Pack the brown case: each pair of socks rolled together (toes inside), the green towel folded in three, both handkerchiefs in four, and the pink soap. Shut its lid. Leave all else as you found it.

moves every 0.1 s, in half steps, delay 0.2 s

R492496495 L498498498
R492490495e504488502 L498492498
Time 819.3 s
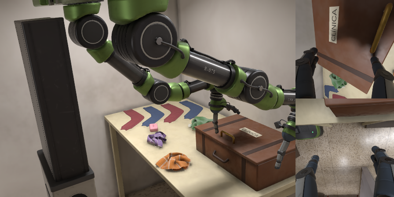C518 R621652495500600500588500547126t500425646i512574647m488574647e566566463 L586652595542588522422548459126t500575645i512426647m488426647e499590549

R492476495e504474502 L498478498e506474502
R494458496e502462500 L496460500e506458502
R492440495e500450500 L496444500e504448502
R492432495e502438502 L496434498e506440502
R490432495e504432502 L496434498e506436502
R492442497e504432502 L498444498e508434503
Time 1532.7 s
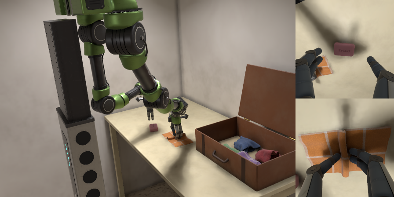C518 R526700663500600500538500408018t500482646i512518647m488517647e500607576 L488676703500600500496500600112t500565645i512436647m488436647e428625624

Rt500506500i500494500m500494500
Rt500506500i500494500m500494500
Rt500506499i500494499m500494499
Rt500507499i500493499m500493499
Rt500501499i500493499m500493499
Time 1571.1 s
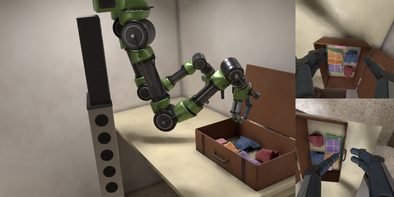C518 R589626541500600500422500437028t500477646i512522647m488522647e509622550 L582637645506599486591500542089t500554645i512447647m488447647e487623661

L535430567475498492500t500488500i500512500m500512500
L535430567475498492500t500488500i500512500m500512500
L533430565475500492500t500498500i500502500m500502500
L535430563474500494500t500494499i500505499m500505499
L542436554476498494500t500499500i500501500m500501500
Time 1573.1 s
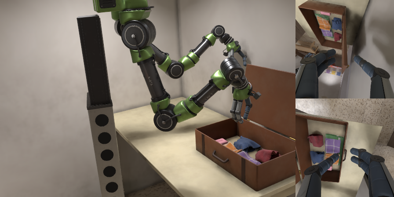C518 R589626541500600500422500437028t500477646i512522647m488522647e509622550 L627598672518576438590513543045t500532645i512470647m488470646e529599681

hold
hold
L503506484
L508514471
L513518459
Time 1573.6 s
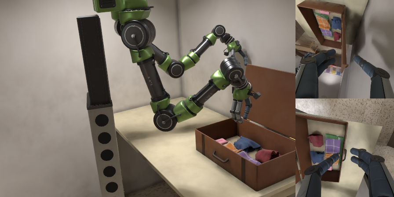C518 R589626541500600500422500437028t500477646i512522647m488522647e509622550 L628598672519576438589513543045t500532645i512470647m488470646e530599681

L514520455
L514520455
L514520455
L516520455
L515520459498500500500
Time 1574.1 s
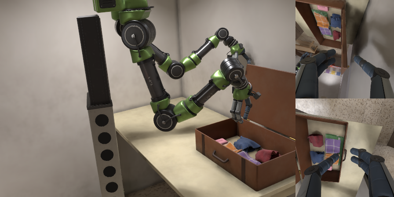C518 R589626541500600500422500437028t500477646i512522647m488522647e509622550 L631602664519576438589513543045t500532645i512470647m488470646e530599678

L509514469
L503506484
L499502494500500500500
hold
hold
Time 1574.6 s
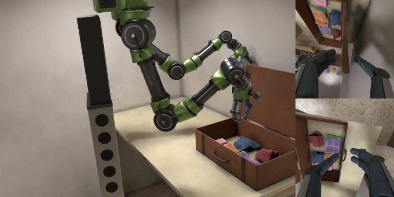C518 R589626541500600500422500437028t500477646i512522647m488522647e509622550 L633605657518576437589514543045t500532645i512470647m488470646e530599674

Lt500496500i500505500m500504500
Lt500495500m500505500
Lt500495500i500505500
Lt500495500i500505500m500505500
Lt500495500i500505500m500504500
Lt500495500i500505500m500504500
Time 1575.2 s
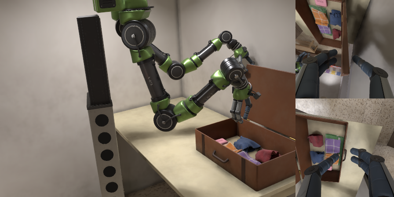C518 R589626541500600500422500437028t500477646i512522647m488522647e509622550 L633605657518576437589514543035t500527645i512475647m488474646e530599674

Lt500495500i500505500m500504500
Lt500495500i500505500m500504500
Lt500495500i500505500m500504500
Lt500495500i500505500m500504500
Lt500495500i500505500m500504500
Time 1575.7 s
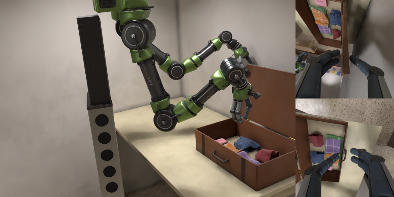C518 R589626541500600500422500437028t500477646i512522647m488522647e509622550 L633605657518576437589514543021t500519645i512482647m488480646e530599674

Lt500495500i500505500m500504500
Lt500500499i500506500m500504500
Lt500501499i500501499m500504500
Lt500501500m500504500
Li500500499m500505500
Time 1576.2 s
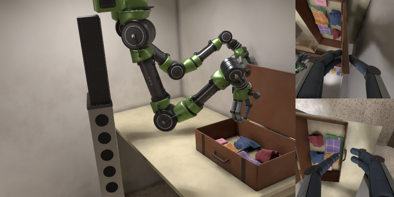C518 R589626541500600500422500437028t500477646i512522647m488522647e509622550 L633605657518576437589514543012t500516646i512486648m488486646e530599674

Li500502500m500500499
Lt500495498i500505499m500503499
Lt500490496i500509497m500506497
Lt500487494i500511495m500510496
L498498502t500489495
Li500511496
Lt500489496
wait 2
R499492508500502498500t500499500i500501500m500501500 L482494495502500494500
R501484514498502496500 L467490487507500487500
R500476520497502494500 L453488482507500483500
